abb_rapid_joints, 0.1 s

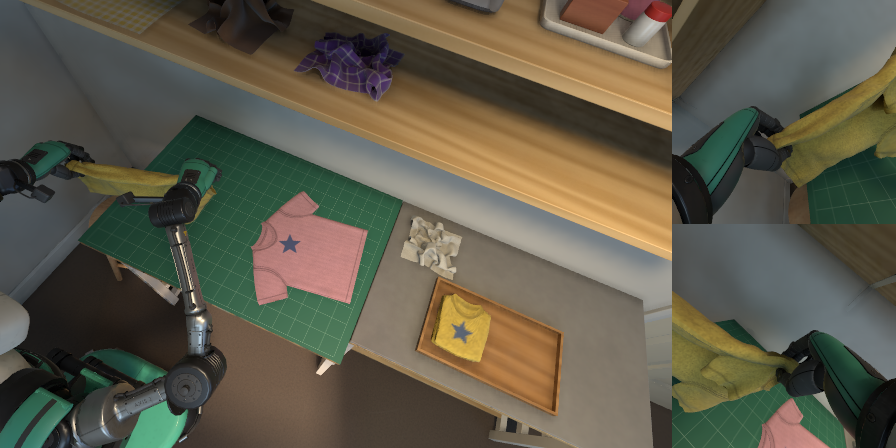R joints 139 50 -80 85 88 -64 20, 680 -190 286, 35 16 -92, 87 31 38, 0, tips 18 46 121, 21 62 125, 4 60 124, -13 56 122, -27 58 109. L joints 136 29 -68 100 59 -105 70, 582 65 291, 36 1 -93, -92 -17 -36, 0, tips 18 -46 121, 22 -61 126, 4 -59 125, -13 -53 122, -28 -56 109. Torso joints 80. Base. Camera 325 -625 1007, 48 9 -87, 39 -91 12
T_ROB_R: MoveAbsJ [138.6,50.2,-80.3,84.8,88.1,-64.2,20.4], vmax, fine, tool0;
T_ROB_R: g_MoveTo 0.2;
T_ROB_R: Set_thumb [17.7,46.1,120.6];
T_ROB_R: Set_index [20.7,62.2,125.3];
T_ROB_R: Set_middle [3.5,60.3,124.5];
T_ROB_R: Set_ring [-12.6,56.4,121.6];
T_ROB_R: Set_little [-27.1,58.1,109.2];
T_ROB_L: MoveAbsJ [136.3,29.1,-67.6,100.2,59.5,-104.7,69.9], vmax, fine, tool0;
T_ROB_L: g_MoveTo 0.0;
T_ROB_L: Set_thumb [17.9,-46.4,121.4];
T_ROB_L: Set_index [21.8,-61.1,126.2];
T_ROB_L: Set_middle [3.8,-59.0,125.0];
T_ROB_L: Set_ring [-12.6,-53.4,121.7];
T_ROB_L: Set_little [-27.7,-56.2,109.1];
Set_torso [79.6];
Set_base [0.0,0.0,0.0];

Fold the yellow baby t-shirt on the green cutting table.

T_ROB_R: MoveAbsJ [138.2,50.6,-80.3,85.1,88.4,-64.7,20.3], vmax, fine, tool0;
T_ROB_R: g_MoveTo 0.0;
T_ROB_R: Set_thumb [18.1,58.8,115.3];
T_ROB_R: Set_index [20.2,47.9,120.1];
T_ROB_R: Set_middle [3.9,55.2,122.3];
T_ROB_R: Set_ring [-12.6,57.1,121.5];
T_ROB_R: Set_little [-27.1,58.0,109.2];
T_ROB_L: MoveAbsJ [135.8,29.9,-67.4,101.1,60.2,-105.0,69.7], vmax, fine, tool0;
T_ROB_L: Set_thumb [17.9,-62.3,113.5];
T_ROB_L: Set_index [20.5,-45.4,120.7];
T_ROB_L: Set_middle [4.2,-53.5,122.7];
T_ROB_L: Set_ring [-12.6,-54.2,121.8];
T_ROB_L: Set_little [-27.7,-56.1,109.1];
